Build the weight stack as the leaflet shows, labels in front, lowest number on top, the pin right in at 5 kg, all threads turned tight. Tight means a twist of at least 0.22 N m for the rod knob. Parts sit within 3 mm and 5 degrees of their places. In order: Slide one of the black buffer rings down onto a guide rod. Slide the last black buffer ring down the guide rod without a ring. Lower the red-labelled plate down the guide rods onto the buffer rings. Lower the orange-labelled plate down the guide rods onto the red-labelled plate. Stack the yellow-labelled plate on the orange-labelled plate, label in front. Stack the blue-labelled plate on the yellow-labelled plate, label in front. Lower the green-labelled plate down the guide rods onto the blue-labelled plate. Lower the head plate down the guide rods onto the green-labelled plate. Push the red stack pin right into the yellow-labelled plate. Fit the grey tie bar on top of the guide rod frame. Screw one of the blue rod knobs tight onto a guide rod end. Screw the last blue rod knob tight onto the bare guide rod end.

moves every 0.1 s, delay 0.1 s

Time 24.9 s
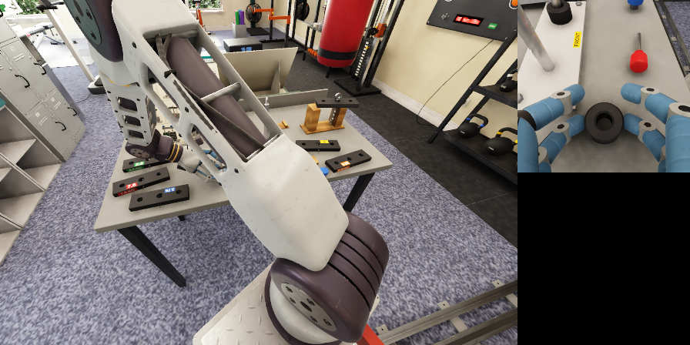C546 R467625375574564520526500404031t518476645i518522645m482527646r482473646e464508327 E459546

Rt500514493i500480490m500462482r500538482
Rt500485507i500522510m500498501r500502501
Rt500484507i500523510m500498502r500502502
hold
Rt500495501i500509502m500495500r500505500
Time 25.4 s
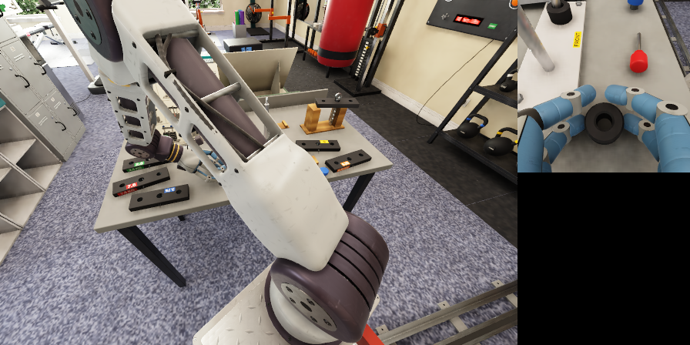C546 R467625375574564520526500404018t518481645i518515644m482527647r482473647e464508327 E459546

Rt500499500
R500495500m500494499r500506499
R500482501m500493499
R500466503r500507498
R499453508m500492498r500508498
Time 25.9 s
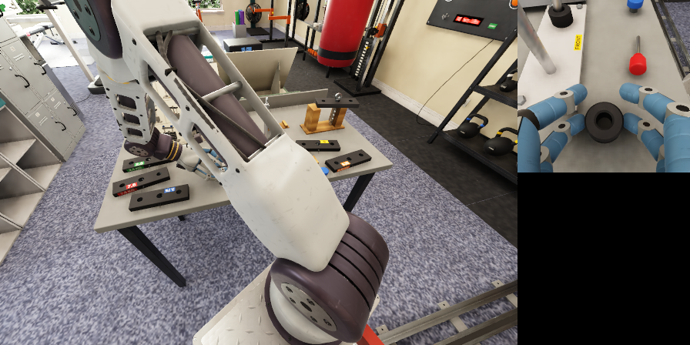C546 R467622375574564520527500404032t518476647i518524646m482527648r482473648e465506326 E459546

R499447513
R499444518m500491497r500509498
R499444520m500491497
R499444520m500490497r500510497
R499445520
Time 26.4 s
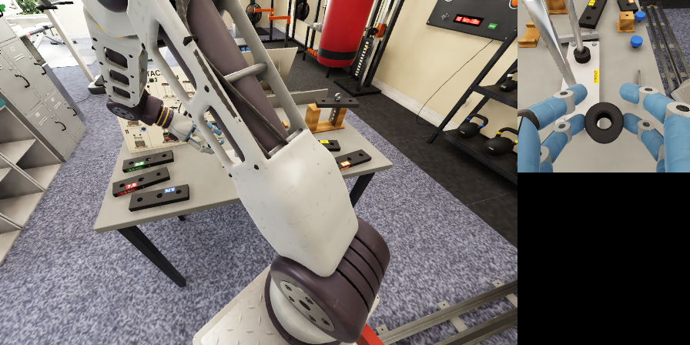C546 R467595382573565520526500404032t518476647i518524646m482527647r482473648e475494321 E459546

R499445520m500490497r500511497
R499446520m500489497r500511497
R500449519r500512497
R504459517m500488497
R511476513r500513496
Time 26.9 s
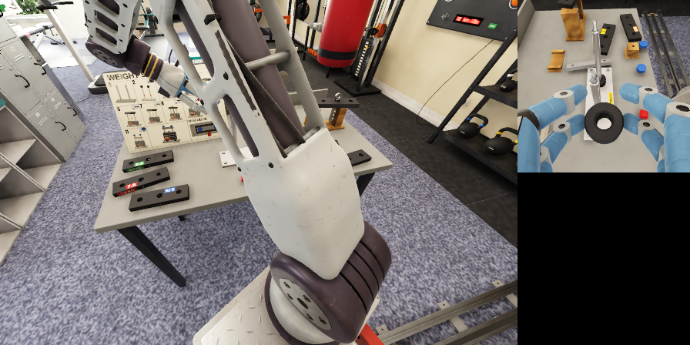C546 R466567392573565520526500404032t518476647i518524646m482527647r482473647e483488319 E459546

R514491509m500487496
R509498504
R503500501m500486496r500514496
hold
Rm500486496r500515496
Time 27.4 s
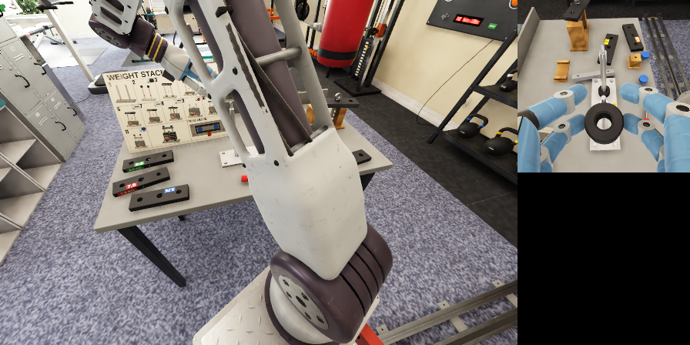C546 R471560396574564521527500404032t518476647i518524646m482526647r482474647e486487319 E459546

Rm500485496
R506502502
R515504505m500484496r500516495
R522505507
R523506506r500517495
R517509505m500483495
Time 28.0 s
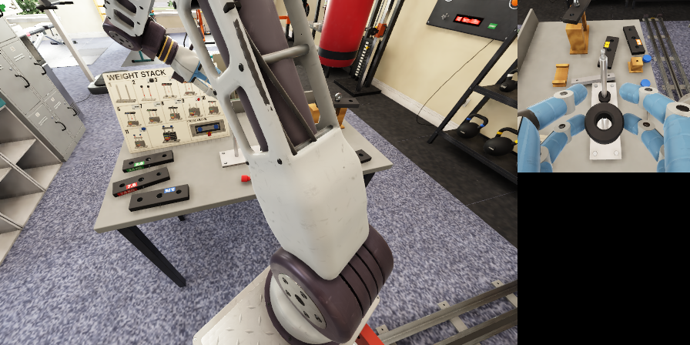C546 R477562398574564521527500404032t518476647i518524646m482526647r482474647e488486319 E459546

R508514502m500482495r500517495
R501517501r500518495
R500518500
R500517500m500481495
R500516500r500519494
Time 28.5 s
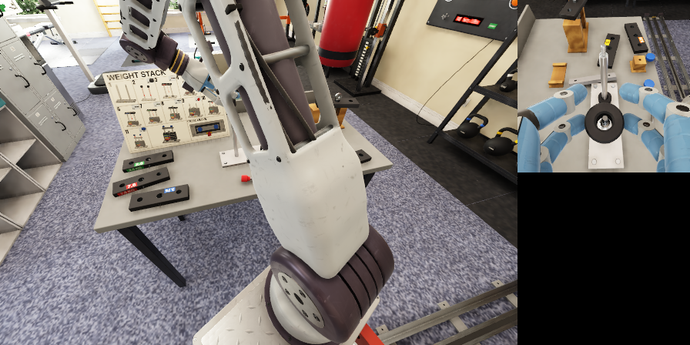C546 R481570399574564521527500404032t518476647i518524646m482526647r482474647e489487321 E459546

R500516500m500480494
R499518499
R500521499m500479494r500519494
R500522500r500520494
R500527500m500479494
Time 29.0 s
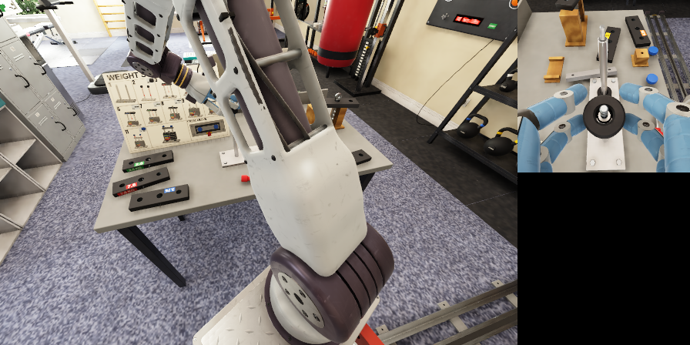C546 R481578399574564521527500404032t518476647i518524646m482526647r482474646e487489324 E459546

R499535500
R499541500m500478493r500521494
R500544500
R500545500
R500545500m500477492
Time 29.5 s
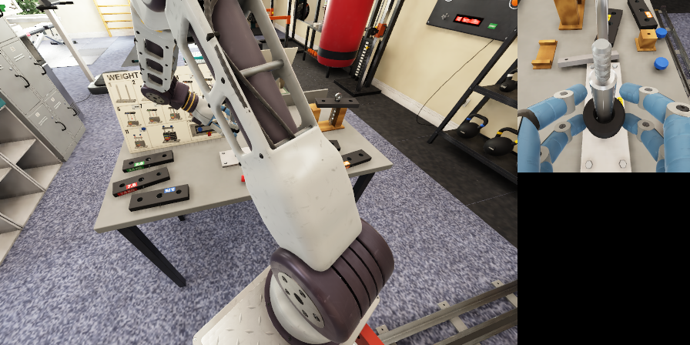C546 R481598399574564520526500404032t518476647i518524646m482526647r482474647e482496330 E459546

R499541499r500522493
R499537499
R500528500m500477492r500523493
R500520500m500476492
R500513500
